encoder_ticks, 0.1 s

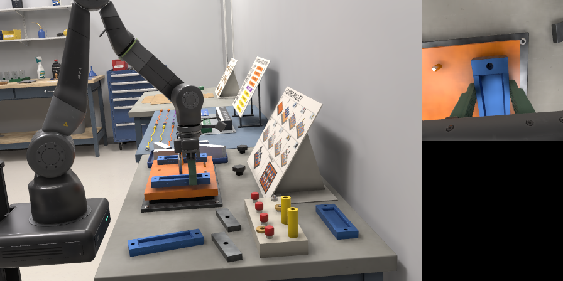R joints -14 27 109 0 45 14, 430 26 67, 0 0 -100, 1 -100 0, 48. Torso joints 455. Base. Camera 449 -1183 454, 3 97 -23, 100 -4 -6
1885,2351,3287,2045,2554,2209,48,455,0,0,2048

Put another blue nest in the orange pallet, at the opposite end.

1886,2360,3290,2046,2544,2208,36,455,0,0,2048
